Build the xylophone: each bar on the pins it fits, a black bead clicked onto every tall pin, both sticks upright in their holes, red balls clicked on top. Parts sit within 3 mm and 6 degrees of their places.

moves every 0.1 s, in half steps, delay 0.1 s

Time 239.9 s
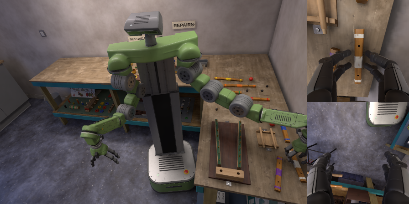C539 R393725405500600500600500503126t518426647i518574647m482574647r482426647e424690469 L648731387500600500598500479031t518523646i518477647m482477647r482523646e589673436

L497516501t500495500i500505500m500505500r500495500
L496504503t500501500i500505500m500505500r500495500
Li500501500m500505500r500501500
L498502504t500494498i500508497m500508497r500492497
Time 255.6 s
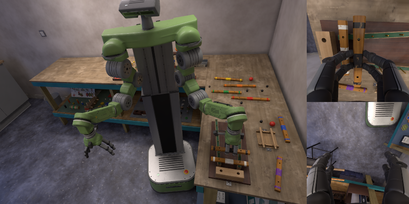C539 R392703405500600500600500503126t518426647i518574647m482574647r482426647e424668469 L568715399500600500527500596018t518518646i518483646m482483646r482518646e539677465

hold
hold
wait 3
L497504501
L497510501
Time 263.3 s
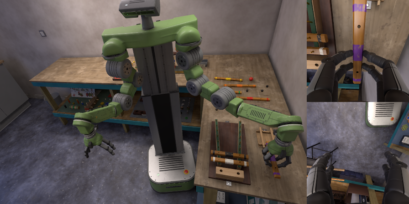C539 R393703405500600500600500503126t518426647i518574647m482574647r482426647e424668469 L610713377500600499598499481018t518517646i518483646m482483646r482517646e565658438

L448498547502434501500
L445502548502434501500
L445504548501436503500
L444504550501436503500
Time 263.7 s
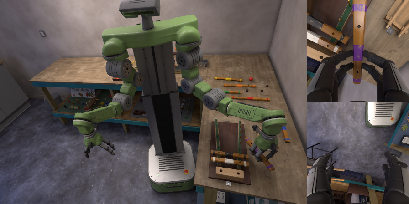C539 R393703405500600500600500503126t518426647i518574647m482574647r482426647e424668469 L600713386501600499596500529018t518517646i518483646m482483646r482517646e557665448

L444504550502436501500
L445504548502436501500
L445506548502434501500
L447506549501434503500
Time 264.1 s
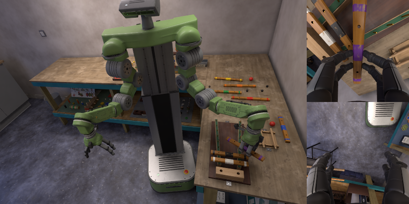C539 R392703405500600500600500503126t518426647i518574647m482574647r482426647e424668469 L588714396501600499572500569018t518517646i518483646m482483646r482517646e548672458

L448504547501438503500
L454504539502448501500
L465504531502458501500
L477504522501472503500
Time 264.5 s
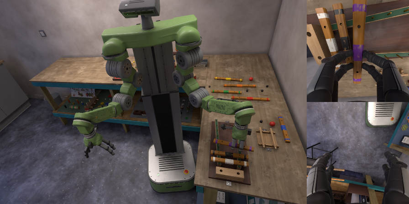C539 R392703405500600500600500503126t518426647i518574647m482574647r482426647e424668469 L578715405501600499538500592018t518517646i518483646m482483646r482517646e541676467

L486502513501484503500
L494500508502492501500
hold
hold
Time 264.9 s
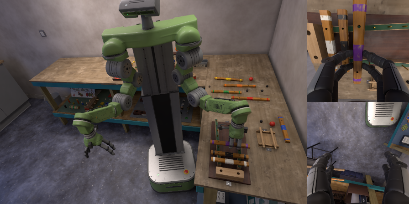C539 R392703405500600500600500503126t518426647i518574647m482574647r482426647e424668469 L576715407501600500527500596018t518517646i518483646m482483646r482517646e538678470

hold
hold
hold
L502500501
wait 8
L501502503
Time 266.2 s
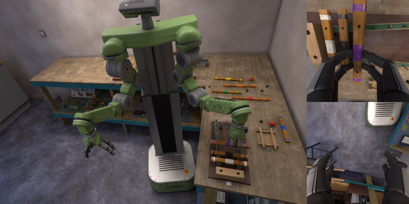C539 R392703405500600500600500503126t518426647i518574647m482574647r482426647e424668469 L576715407500600500527500596018t518517646i518483646m482483646r482517646e539678470

L501508503
L499516502e499506502
L499522502e497504505
L498516504
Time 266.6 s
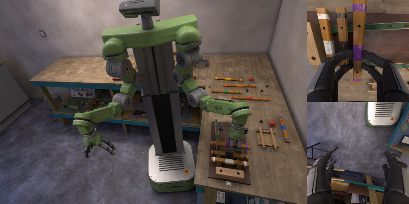C539 R392703405500600500600500503126t518426647i518574647m482574647r482426647e424668469 L576718407500600500527500596018t518517646i518483646m482483646r482517646e538678471

hold
hold
hold
L502508501
L502518501
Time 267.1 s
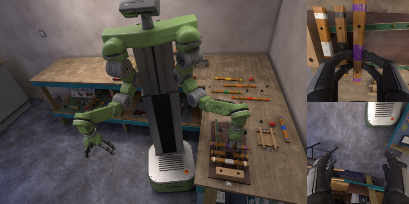C539 R392703405500600500600500503126t518426647i518574647m482574647r482426647e424668469 L576719408500600500527500596018t518517646i518483646m482483646r482517646e538679471

L499520502
L499518502t500489496i500516494m500516494r500484494
L499512502t500496498i500505498m500506498r500494498
L501506503t500501500i500499500m500499500r500501500
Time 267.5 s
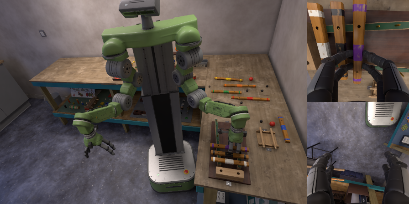C539 R392703405500600500600500503126t518426647i518574647m482574647r482426647e424668469 L576723407500600500527500596019t518517646i518483646m482482646r482517646e538681472

Lt500501500i500499500m500499500r500501500
L499502502t500501500i500498500m500498500r500501500
Lt500502500i500498500m500498500r500502500
Lt500502500i500497500m500497500
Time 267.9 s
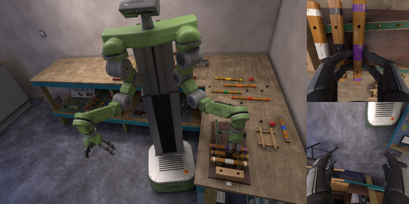C539 R392703405500600500600500503126t518426647i518574647m482574647r482426647e424668469 L576724408500600500527500596022t518519646i518481646m482481646r482519646e538682472

Li500496500m500496500
hold
L500496500i500495501m500495501
L500476500i500495501m500495501
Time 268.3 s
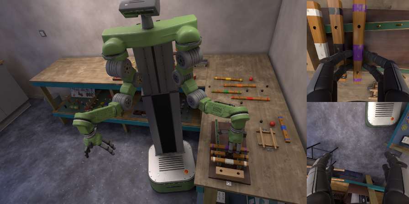C539 R392703405500600500600500503126t518426647i518574647m482574647r482426647e424668468 L576724408500600500527500596025t518521646i518481645m482481645r482521646e538682472

L504452502m500495501
L524442510500508500500t500501500i500499501m500499501r500502500
L548448521500518500500t500502500
L571472529500536500500r500502500
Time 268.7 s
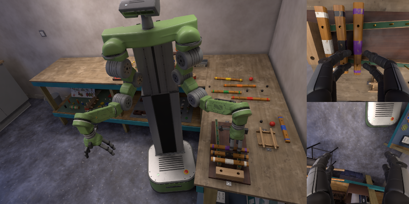C539 R392703404500600500600500503126t518426647i518574647m482574647r482426647e424668469 L578716408500600500530500595030t518522646i518476646m482476646r482521646e539677471

L586494534502550501500
L594508536500554500500
L597512536500554500500
L596514537501552498500
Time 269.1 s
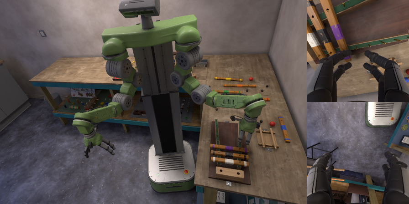C539 R392703405500600500600500503126t518426647i518574647m482574647r482426647e424668469 L595713415499600500558501581031t518523646i518476647m482476647r482523646e545672469

L596514537499552497500t500501501
L596514537499552497500
L596514537499552497500r500501500
L596514537499552497500
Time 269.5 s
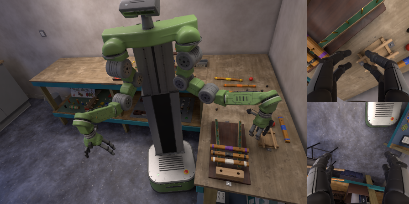C539 R392703405500600500600500503126t518426647i518574647m482574647r482426647e424668469 L616717422499600500585501553032t518524647i518476647m482476647r482523646e555669467

Re500502500 L596514537499552497500e562472494
L596514537499552497500
L596514537499550497500
L596514537499550497500
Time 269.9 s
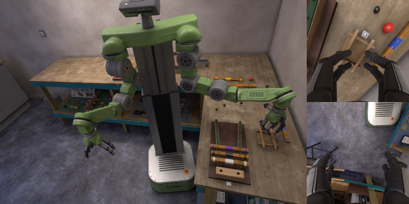C539 R393703405500600500600500503126t518426647i518574647m482574647r482426647e424668469 L637720430499600500599501517032t518524647i518476647m482476647r482524646e569664465

L593512534499550497500
L580510529499542497500
L560508523499534497500
L537504515499522497500
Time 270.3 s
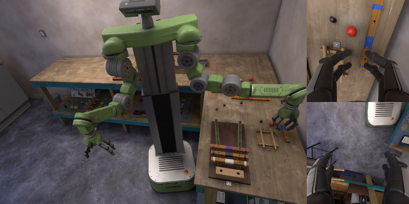C539 R393703405500600500600500503126t518426647i518574647m482574647r482426647e424668469 L656723437499600500598501482032t518524647i518476647m482476647r482524646e585658464

L520500509499512497500
L509498505499506497500
hold
hold
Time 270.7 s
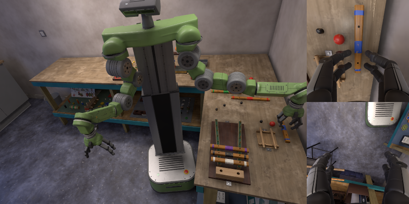C539 R393703405500600500600500503126t518426647i518574647m482574647r482426647e424668469 L662724439499600500596501471032t518524647i518476647m482476647r482524646e590655464

hold
hold
L497498501
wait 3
L497512501e500518500
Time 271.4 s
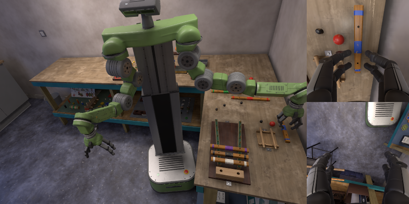C539 R393703405500600500600500503126t518426647i518574647m482574647r482426647e424668469 L662724439500600500596500471032t518524647i518476647m482476647r482524646e590656464

L497528501e501524498
L497536501e501520498
L499534502t500496500i500503500m500503500r500498500e503510499
L496534503t500494500i500505500m500505500r500496500
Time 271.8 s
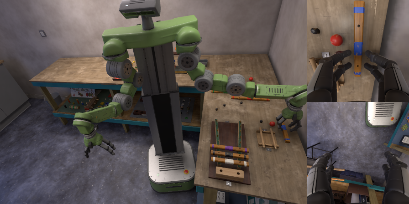C539 R393703404500600500600500503126t518426647i518574647m482574647r482426647e424668469 L662729439500600500596500471032t518524647i518476647m482476647r482524646e590659464

L497528501t500494500i500505500m500505500r500496500
L499516502501498498500t500494500i500505500m500505500r500496500
Lt500500499i500502500m500506500r500496500
Li500500499m500501499r500496500
